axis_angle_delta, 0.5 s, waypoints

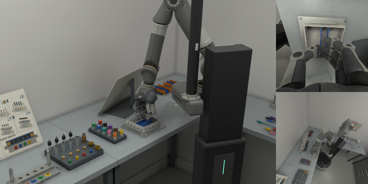R 227 294 74, 9 5 -99, 86 50 10, 6, tips 0 -16 176, 30 14 178, 0 13 178, -30 13 178. Camera -1583 871 976, 89 -26 -37, -28 -96 1

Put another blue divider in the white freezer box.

position: 9.0 -5.4 2.4; rotation: 0.02 0.00 -1.00 13.6; gripper: 0.7; thumb: 0.0 -0.1 0.0; ring: 0.0 0.1 0.0
